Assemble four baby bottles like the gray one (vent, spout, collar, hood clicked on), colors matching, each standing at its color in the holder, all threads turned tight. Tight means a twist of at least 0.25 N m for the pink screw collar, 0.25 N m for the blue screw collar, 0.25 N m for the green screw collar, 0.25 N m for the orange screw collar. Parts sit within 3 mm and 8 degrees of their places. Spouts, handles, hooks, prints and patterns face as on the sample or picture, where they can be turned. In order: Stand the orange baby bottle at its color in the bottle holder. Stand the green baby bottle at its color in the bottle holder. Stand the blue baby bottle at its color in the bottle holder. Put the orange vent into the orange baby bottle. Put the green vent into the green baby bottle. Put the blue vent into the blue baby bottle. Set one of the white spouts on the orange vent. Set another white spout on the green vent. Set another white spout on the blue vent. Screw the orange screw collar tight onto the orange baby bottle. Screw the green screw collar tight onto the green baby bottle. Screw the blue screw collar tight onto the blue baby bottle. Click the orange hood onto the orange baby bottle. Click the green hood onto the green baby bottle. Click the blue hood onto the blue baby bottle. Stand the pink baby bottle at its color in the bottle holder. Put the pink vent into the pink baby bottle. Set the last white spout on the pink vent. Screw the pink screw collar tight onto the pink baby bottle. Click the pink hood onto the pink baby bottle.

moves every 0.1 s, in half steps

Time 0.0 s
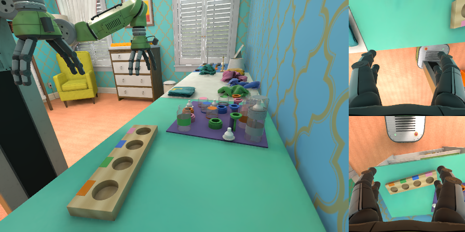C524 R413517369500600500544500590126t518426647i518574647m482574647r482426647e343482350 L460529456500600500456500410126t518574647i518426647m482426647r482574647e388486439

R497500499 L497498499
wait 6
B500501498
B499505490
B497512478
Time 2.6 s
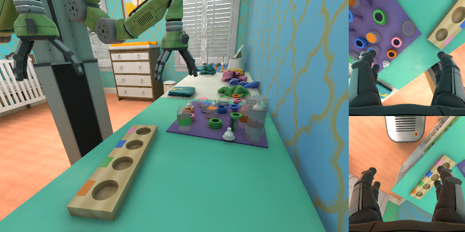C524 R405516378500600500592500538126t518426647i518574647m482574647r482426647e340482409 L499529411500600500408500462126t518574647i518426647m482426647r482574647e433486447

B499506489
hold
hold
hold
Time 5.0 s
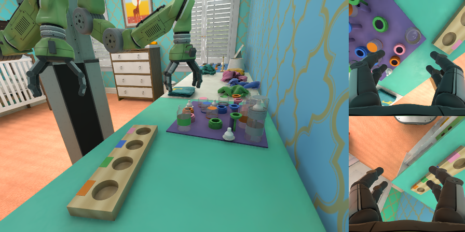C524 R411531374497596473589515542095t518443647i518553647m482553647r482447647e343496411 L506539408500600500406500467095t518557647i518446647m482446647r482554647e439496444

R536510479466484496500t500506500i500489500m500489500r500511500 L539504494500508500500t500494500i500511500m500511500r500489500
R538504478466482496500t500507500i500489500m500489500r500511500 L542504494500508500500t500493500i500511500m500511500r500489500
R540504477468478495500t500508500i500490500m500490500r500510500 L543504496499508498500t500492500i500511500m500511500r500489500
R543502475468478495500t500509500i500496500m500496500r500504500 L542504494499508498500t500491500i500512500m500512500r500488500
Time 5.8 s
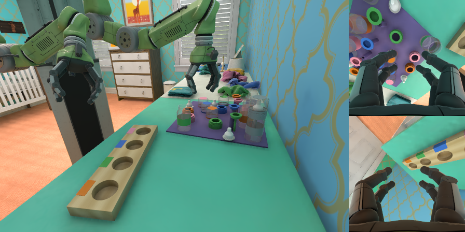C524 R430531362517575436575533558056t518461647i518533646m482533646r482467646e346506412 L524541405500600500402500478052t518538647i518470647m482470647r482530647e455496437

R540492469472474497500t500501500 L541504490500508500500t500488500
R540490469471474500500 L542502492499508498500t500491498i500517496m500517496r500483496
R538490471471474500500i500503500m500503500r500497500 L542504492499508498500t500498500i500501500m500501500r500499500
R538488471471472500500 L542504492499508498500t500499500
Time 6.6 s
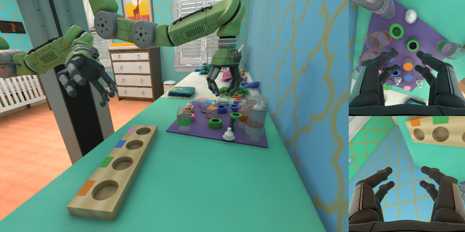C524 R448525349542545422551560562061t518462647i518538647m482538647r482462647e346511412 L543544401499600500401499489039t518528647i518473647m482473647r482527647e472492431

R529482474467478505500 L542502492501508497500
R525482476467478505500 L541502493501508497500
R523478476467480505500 L541504493499508498500
R519476478466482503500 L541504493499508498500
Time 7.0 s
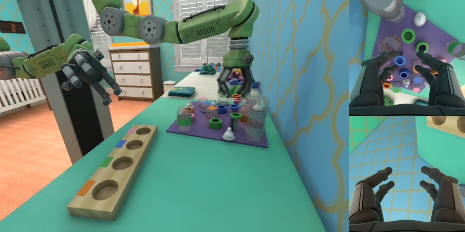C524 R454520343553528420540575553061t518462647i518538647m482538647r482462647e346512411 L552545399500600500400500495039t518528647i518473647m482473647r482527647e480488429

R519474481466486503500 L540504491499508498500
R514474481464488504500 L536504493499506498500
R511472484463488505500 L532504494499506498500
R507474486463488505500 L526504495
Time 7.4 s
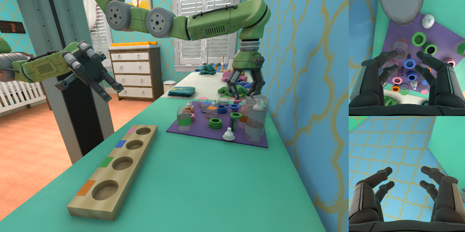C524 R457515340559512420533586538061t518462647i518538647m482538647r482462647e346514411 L559547398500600500400500500039t518528647i518473647m482473647r482527647e487483426

R505476485466492506500 L521504496499504498500
R501482487470494505500 L517504496500504500500
R499486491476496504500 L513502499
R498492497483498504500 L506500498501502497500
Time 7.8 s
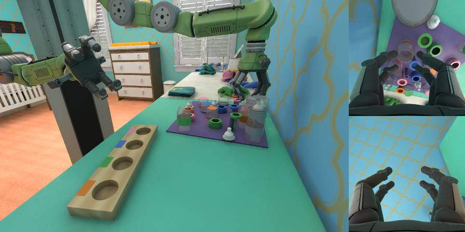C524 R459511337563496422528594518061t518462647i518538647m482538647r482462647e346516410 L564548397499600500400499502039t518528647i518473647m482473647r482527647e492479425

hold
hold
hold
hold
L498498501
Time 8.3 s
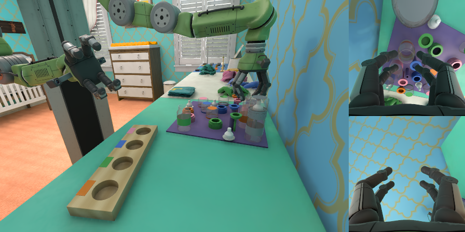C524 R459511337563495422527595516061t518462647i518538647m482538647r482462647e346516410 L564548397501600500400501503039t518528647i518473647m482473647r482527647e492480425

hold
hold
hold
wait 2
R496496500 L495496503
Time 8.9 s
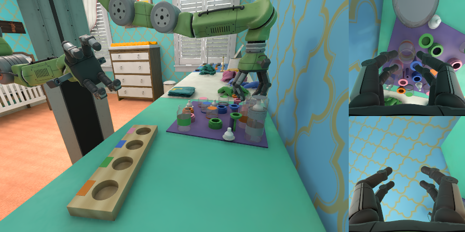C524 R459511337563495422527595516061t518462647i518538647m482538647r482462647e346516410 L564548397501600500400501503039t518528647i518473647m482473647r482527647e492480425

L492494503
hold
R497498502
hold
L498498501
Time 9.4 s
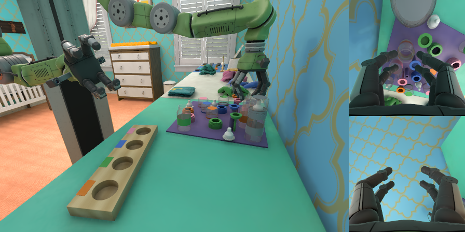C524 R458511337563495422527595516061t518462647i518538647m482538647r482462647e345516410 L564548397501600500400501503039t518528647i518473647m482473647r482527647e491480425

L500508500
L502526499498500501500t500499500i500501500m500501500r500499500
L502534499t500495500i500506500m500506500r500494500
L500530500
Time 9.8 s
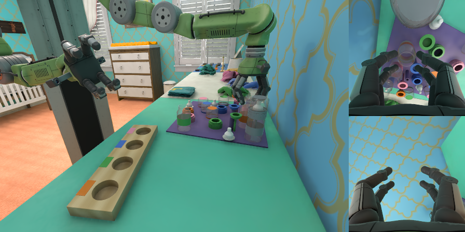C524 R458511337563495422527595516061t518462647i518538647m482538647r482462647e345516410 L564551396500600500400500503039t518527647i518473647m482473647r482527647e493480425

L498518501500500500500t500495500i500506500m500506500r500494500
L496506500t500495500i500506500m500506500r500494500
Lt500495500i500506500m500506500r500494500
Lt500498500i500501500m500501500r500494500
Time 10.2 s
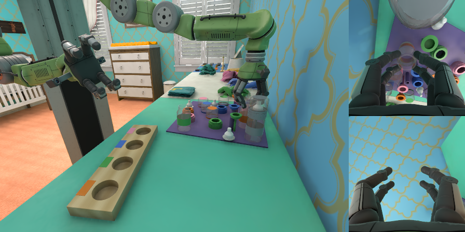C524 R458511337563495422527595516061t518462647i518538647m482538647r482462647e345516410 L565555396499600500400499503026t518521647i518479647m482479647r482520647e494480424

L497498502t500497499i500506498m500506498r500494498
Lt500493497i500512495m500512495r500488495
Lt500489495i500519492m500519492r500483492
Lt500489496i500518493m500517493r500484493
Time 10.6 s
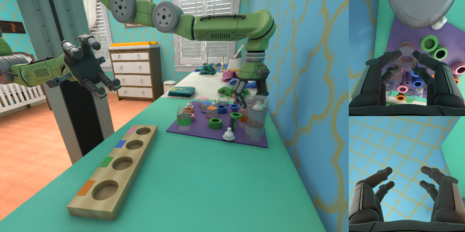C524 R458511337563495422527595516061t518462647i518538647m482538647r482462647e345516410 L565555396499600500400499503022t519519646i518481646m482482646r482518646e494480424

Li500517494m500516494
hold
Li500516494
R497496499496498500500 L496484500
R497494495488498503500 L496464500
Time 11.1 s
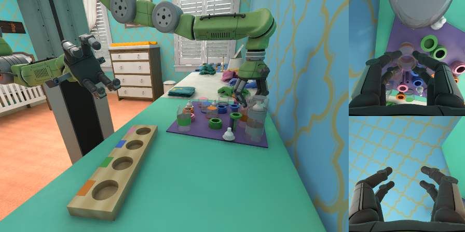C524 R458510337563494423527595514061t518462647i518538647m482538647r482462647e345516410 L565553396500600500400500502021t519519646i518481646m482482646r482518646e493480424

R495492492480498506500 L496440500e496492500
R493490490473498510500 L496418500e498484501
R492490488467500512500e501502497 L491406497500502500500e496478498
R493492485465500513500e504504495 L479402490500504500500e493474493
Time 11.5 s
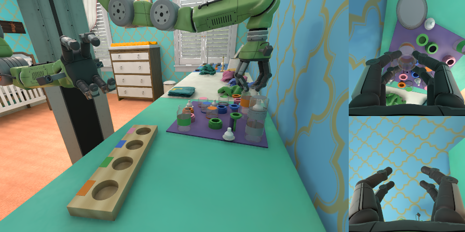C524 R458508334564485425520598498061t518462647i518538647m482538647r482462647e345517410 L564539396500600499400500503021t519519646i518481646m482482646r482518646e492478425

R493496485467500515500 L465406480501506502500e485472491
R490498485468500516500 L453412471501510502500e477474486
R490498485466500517500e501508497 L444422465501512502500e473478484
R489502483467500519500e500506496 L439436461501514502500
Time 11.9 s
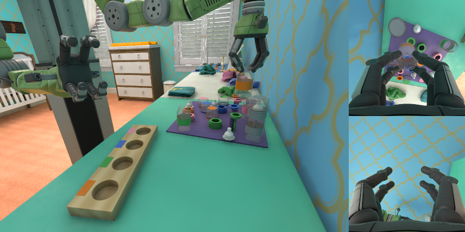C524 R457508331567474431507595471061t518462647i518538647m482538647r482462647e345519409 L554520389500600500401500510021t519519646i518481646m482482646r482518646e486474423

R490506485468500521500 L430460455501514502500
R489510483469500522500 L421494448499516503500
R489512483469500522500 L416516445499518503500
R487516484470500524500 L415524443501518502500
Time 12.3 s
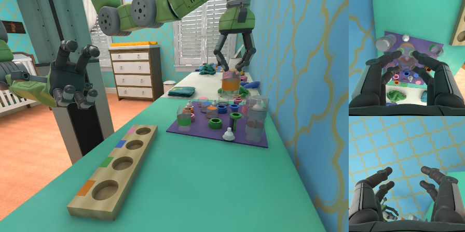C524 R455510328571471436494588453061t518462647i518538647m482538647r482462647e344521408 L541519380500600500402500521021t519519646i518481646m482482646r482518646e477475419

R487516484472500523500 L416524445501518502500
R486518485472500523500 L416522445501518502500
R486518485470500524500e500500496 L416522445498518501500e457528485
R484520486470500524500e498500494 L415524446498518501500
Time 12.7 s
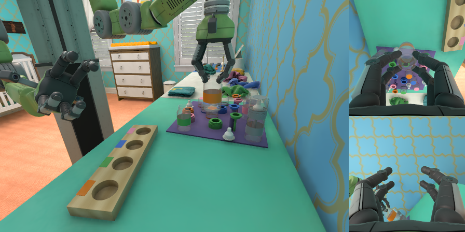C524 R453514324577471443478572434061t518462647i518538647m482538647r482462647e344522407 L522524366500600500406500535021t519519646i518482646m482482646r482518646e467480416

R482520488469500522500e498500494 L416524447500518500500
R481518489468498521500e498500494 L418522446501518502500
R479518490468496521500e497500492 L418522443499518503500
R478520493468496521500 L418522443498516501500
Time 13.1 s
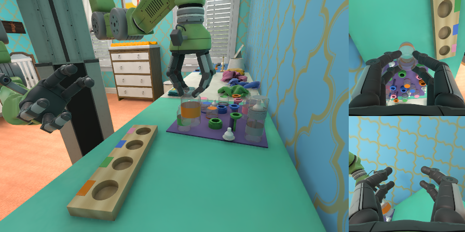C524 R449518322581471450471554421061t518462647i518538647m482538647r482462647e343522406 L507529356500600500411499545021t519519646i518482646m482482646r482518646e458484413

R477524494469494522500 L418522446500516500500
R473528496469492522500 L418522446500518500500
R472536497472490523500 L418522446498518501500
R470544498474490526500 L418522446498518501500
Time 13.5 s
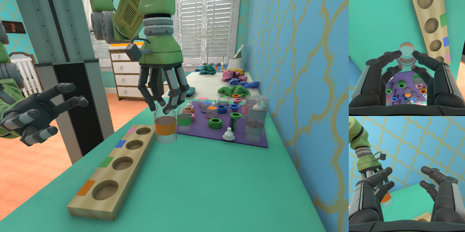C524 R444526321589476461468528409061t518462647i518538647m482538647r482462647e342522404 L488535343500600500418500557021t519519646i518482646m482482646r482518646e451487409

R468550499478488529500 L418522446500518500500
R466560503481486529500 L418524446500518500500i501516494m501515495r501484494
R463566505484484530500e498498494 L419522445498518501500e472510468
R462572508487484532500e495500492 L419522445498518501500
